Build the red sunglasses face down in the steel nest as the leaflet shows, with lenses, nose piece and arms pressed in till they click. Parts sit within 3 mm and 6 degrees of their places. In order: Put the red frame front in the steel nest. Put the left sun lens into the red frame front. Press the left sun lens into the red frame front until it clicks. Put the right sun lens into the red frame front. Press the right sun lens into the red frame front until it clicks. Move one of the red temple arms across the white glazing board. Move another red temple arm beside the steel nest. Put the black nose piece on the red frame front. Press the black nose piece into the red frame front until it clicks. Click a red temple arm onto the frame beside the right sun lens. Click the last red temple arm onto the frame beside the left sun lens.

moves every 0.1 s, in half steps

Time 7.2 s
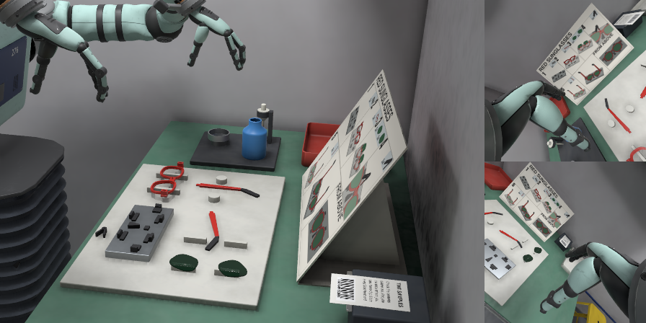C524 R441576478500600500599500487081t513490603i518589604m503590605e347549466 L490593578500600500401500513081t513510603i518411604m503410605e457587644

R496496503 L496496503
R494490503e500490502 L496488503e496470513
R494474503500500498500e497470505 L494472503500500498500e485416531
R492454503e496454503 L492454503e474384535
R490446504e500448500 L493444505e470386524
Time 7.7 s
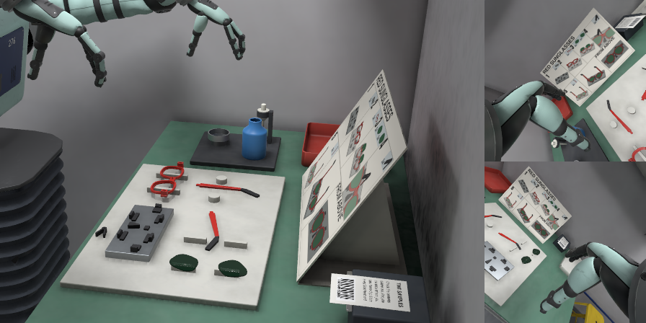C524 R440569478501600500599499487081t513490603i518589604m503590605e345543467 L490586578501600501401501513081t513510603i518411604m503410605e454571649

R494448503e506450499 L497446505e472402513
R500454502e508454497 L500454502e475418506
R506468499e507458495 L504468501e478434504
R506484501500500500500e505468495 Le484452503
R503496504 L503498504
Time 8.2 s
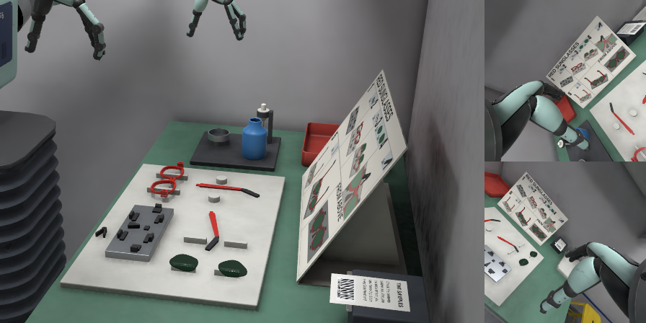C524 R441560477500600500599500487081t513490603i518589604m503590605e346530467 L490578578501600500401500513081t513510603i518411604m503410605e447549652

R499500504500500500500
R498496502 L498496502
hold
hold
Rm500498500 L496496503500500500500
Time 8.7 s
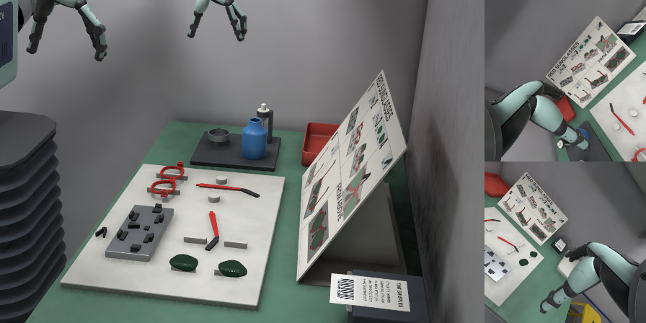C524 R441561477500600500599500487081t513490603i518589604m503590605e346530467 L490578578500600500401500513081t513510603i518411604m503410605e447549652

Ri498500500m500484499 L496496503
Ri496500500m500463488
Ri496500500m501453468
Ri497500500m502464463
Rm501483472
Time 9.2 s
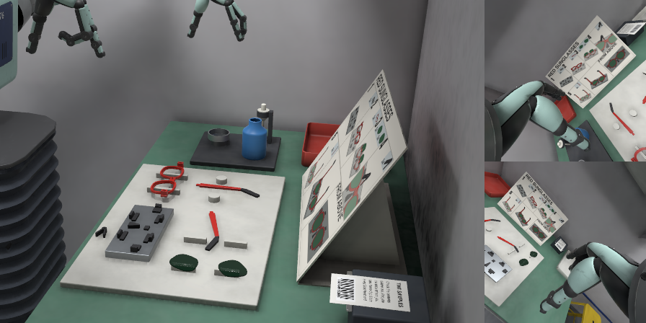C524 R441561477500600500599500487063t513490603i514589604m504541578e346530467 L490578578500600500401500513081t513510603i518411604m503410605e447549652

Rm501496488
Rm500498494
Rm500500496
R496498503m500500497
R502506498502496500500
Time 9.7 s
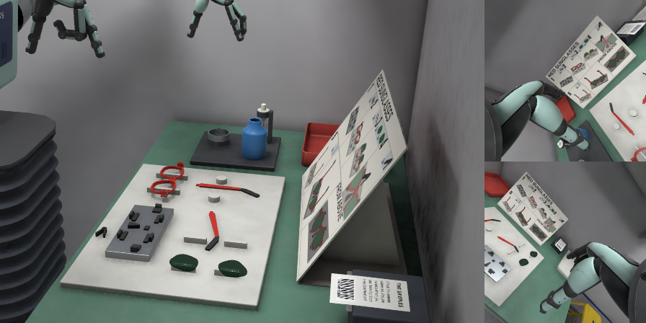C524 R441561478500600500599500487061t513489603i513589604m505536563e346530467 L490578578500600500401500513081t513510603i518411604m503410605e447549652

R508520490504492499500
R516536485508488501500e523544468
R526554485512482500500e533564458
R537574492512476500500e545580454
R548592506512470500500e561594455
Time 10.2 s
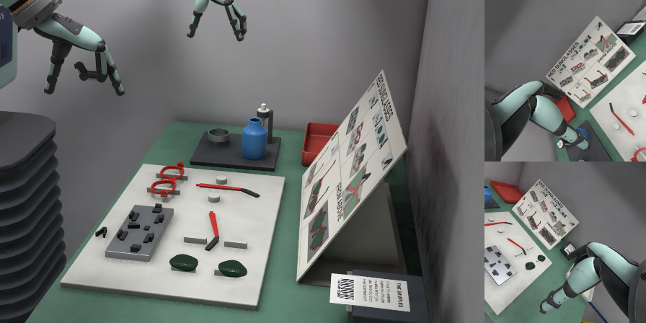C524 R449577474499599510600501505061t513489603i513589604m505537563e353544458 L490578578500600500401500513081t513510603i518411604m503410605e447549652

R558608531512464500500e577604462
R565620562510456500500e593610476
R569626594508450499500e606610494
R569626626506444497500e618608514
R559622654501438496500e624600535
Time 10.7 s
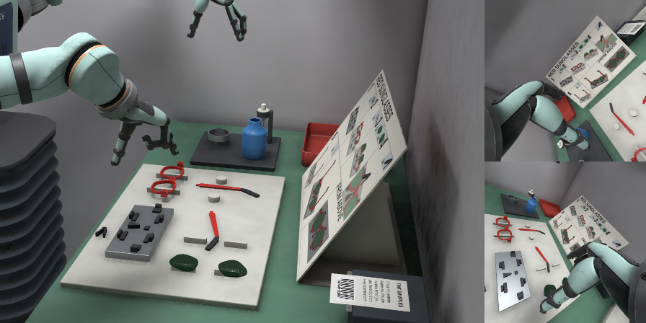C524 R467611498491598516587499550061t513489603i513589604m505537563e379573453 L490578578500600500401500513081t513510603i518411604m503410605e447549652

R547610677499434494500e623590556
R529594690496434490500e620574573
R511582691494434489500e608558583
R495566680494438487500e594544587
R483552659493444485500e575532584
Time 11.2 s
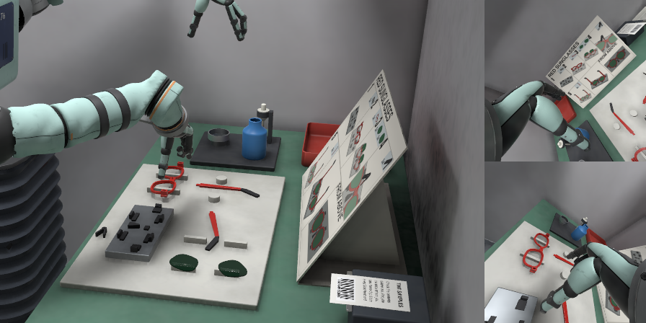C524 R473636547492600506542498591061t513489603i513589604m505537563e410591473 L490578578500600500401500513081t513510603i518411604m503410605e447549652

R475540634493452485500e560524577
R474528606494462489500e546516565
R478518573496472490500e531512549
R486508539499484494500
R493500515500494498500
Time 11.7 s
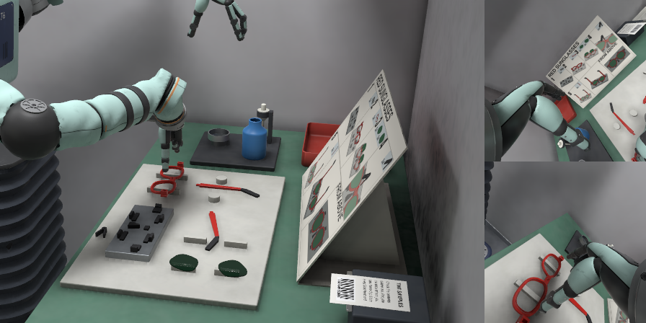C524 R468642568500600500515500599061t513489603i513589604m505537563e421595488 L490578578500600500401500513081t513510603i518411604m503410605e447549652

R496498503
hold
hold
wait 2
R496496501
R496494501
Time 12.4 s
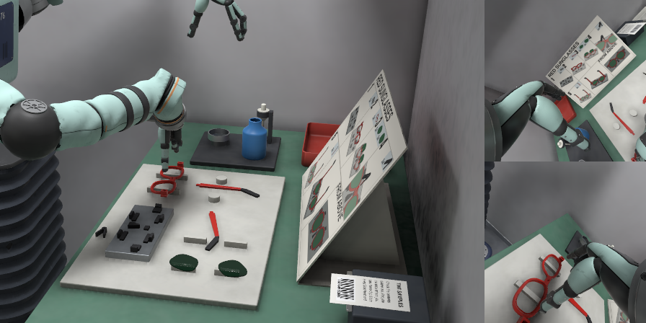C524 R468642568500600500515500599061t513489603i513589604m505537563e421595488 L490578578500600500401500513081t513510603i518411604m503410605e447549652

hold
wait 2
R498498500t500505501i500495501
R498502500t500509500i499490499
R496506501t500511496i500488494
R496508501t500513489i500487487
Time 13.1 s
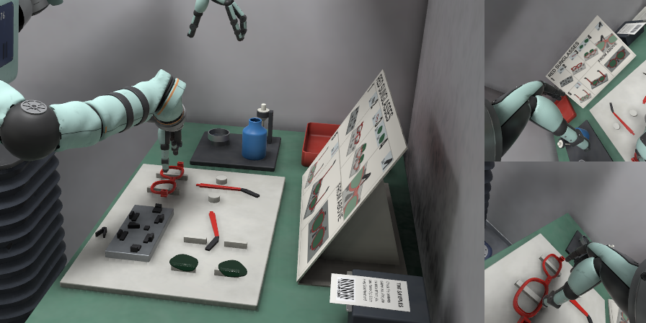C524 R468643568500600500515500599047t513498603i513578603m505537563e421596488 L490578578500600500401500513081t513510603i518411604m503410605e447549652

R498510500t500512487i500489488
R498512500t500511490i500490492
R498514500t501511495i501492498
R498514500t500505499i501495498m500500499
R498512500t500502499i500499500m500500499
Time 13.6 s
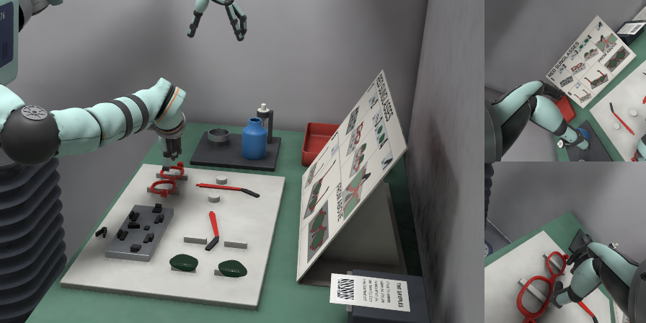C524 R468647568500600500515500599023t514514591i514564591m505537563e421598489 L490578578500600500401500513081t513510603i518411604m503410605e447549652

R498508502t499501499i500497499
R498506502t501510497i502489497m500500498
R498502500t500502500i500499501m500500501
Rt501505499i501496499m500500499
R498498500t500497501i499505502m500500501
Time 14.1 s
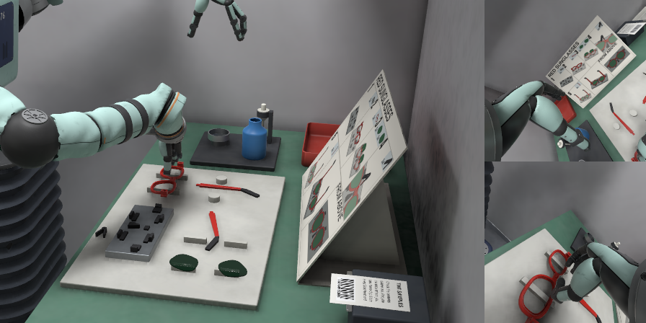C524 R468649568500600500515500599015t514520590i514558591m505536562e420599489 L490578578500600500401500513081t513510603i518411604m503410605e447549652

Rm500500501
hold
hold
Ri500501500
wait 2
R498504500
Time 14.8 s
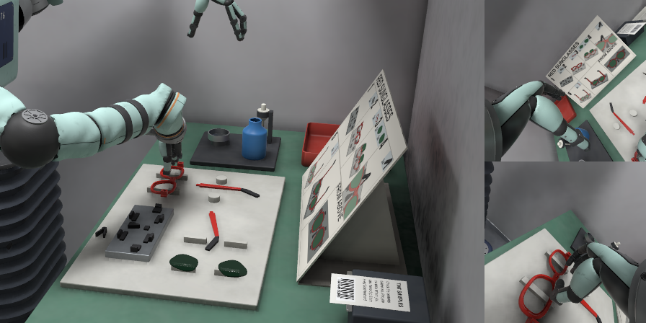C524 R468649568500600500515500599019t514518590i514561591m505536563e420599489 L490578578500600500401500513081t513510603i518411604m503410605e447549652

R498512502500500498500
R498518502
R500520502
R500518500
R498514500
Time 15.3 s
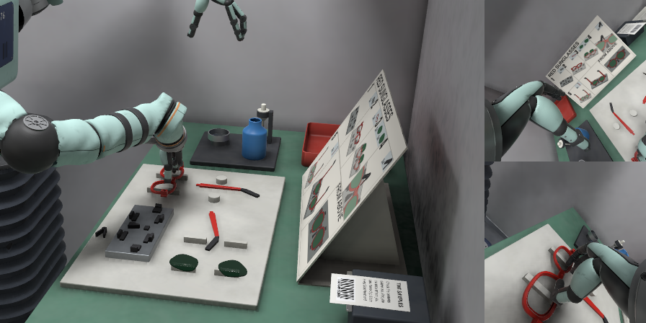C524 R468655568501600500515500599019t514518590i514562591m505536563e420602490 L490578578500600500401500513081t513510603i518411604m503410605e447549652

R498510500
R498506500
hold
hold
Rt500502500i500497500
Rt501505500i501495500
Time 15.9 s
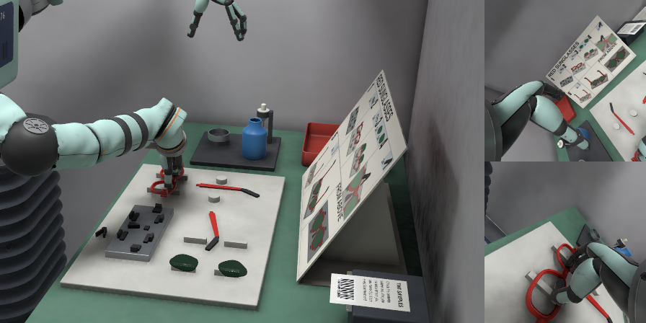C524 R468657568501600500515500599018t514518590i514561591m505536563e419604491 L490578578500600500401500513081t513510603i518411604m503410605e447549652

hold
Ri501495500
Ri500495500
Rt500501500i500495500
Rt500499500i500499500
Rt500502498i501498498m500500498
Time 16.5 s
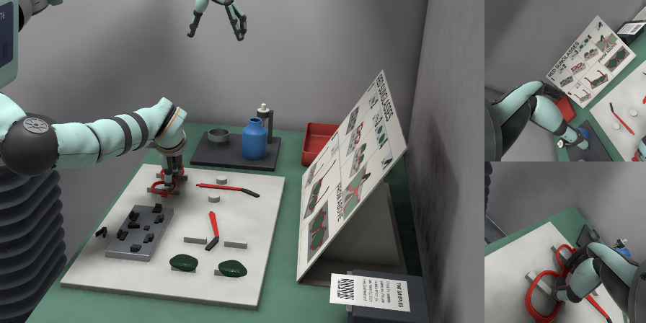C524 R468657568501600500515500599012t514521591i515555592m505536562e419604491 L490578578500600500401500513081t513510603i518411604m503410605e447549652

Rt500505498i501496497m500500497
hold
Rt500506498i500494498m500500497
Ri501493498m500500497
hold
Rm500500497
hold
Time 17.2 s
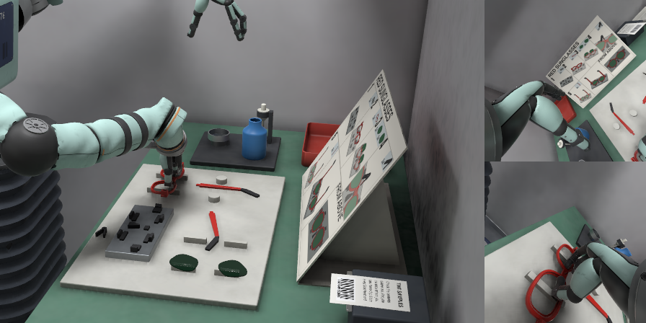C524 R468657568501600500515500599011t514522591i515555591m505537557e419604491 L490578578500600500401500513081t513510603i518411604m503410605e447549652

hold
R496496501m500500498
R496492501
R498482500
R498472500m500501499
R498462500
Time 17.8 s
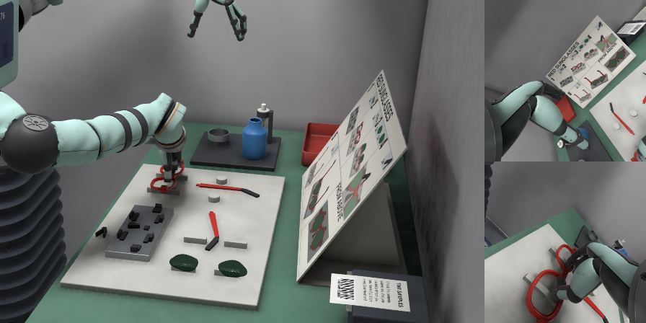C524 R468653568501600500515500599011t514522591i515555592m505537554e420602490 L490578578500600500401500513081t513510603i518411604m503410605e447549652

R498458500
R498466500
R498476502
R498486502
R498494500
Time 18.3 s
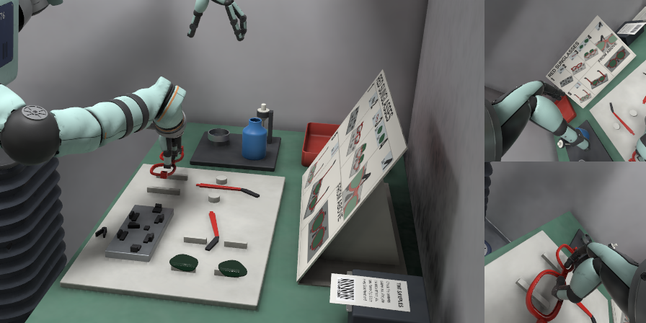C524 R468646569501600500515500599011t514522591i515555592m505538553e421598489 L490578578500600500401500513081t513510603i518411604m503410605e447549652

hold
hold
hold
R496494490
R494490477
R493486459
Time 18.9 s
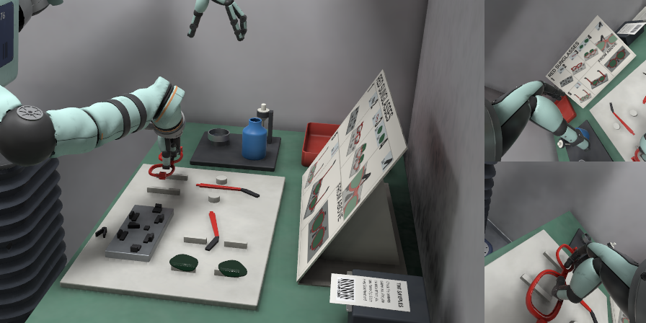C524 R468645565501600500515500599011t514522591i515555592m505538553e420597487 L490578578500600500401500513081t513510603i518411604m503410605e447549652

R490482443
R487482427
R485482415
R486486409
R486494405500500502500
